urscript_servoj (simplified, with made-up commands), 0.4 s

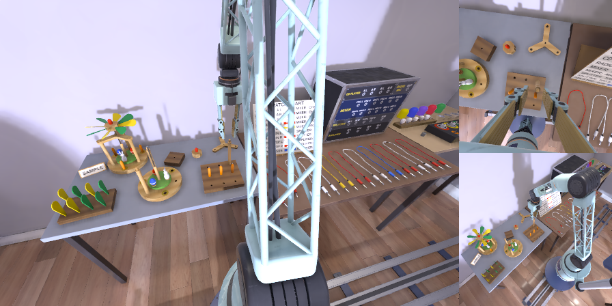R joints 43 22 116 2 42 -7, 495 -432 236, 1 2 -100, -61 -79 -2, 42. Torso joints 42. Base. Camera 33 142 722, 48 -60 -64, -78 -62 0
servoj([0.7583, 0.3906, 2.0190, 0.0301, 0.7397, -0.1256])
rq_move(194)
set_torso([0.042])
set_base([0.000, 0.000, 0.0000])

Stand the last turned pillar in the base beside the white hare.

servoj([0.7557, 0.3979, 2.0183, -0.0069, 0.7373, -0.0954])
set_base([0.000, 0.000, -0.0001])
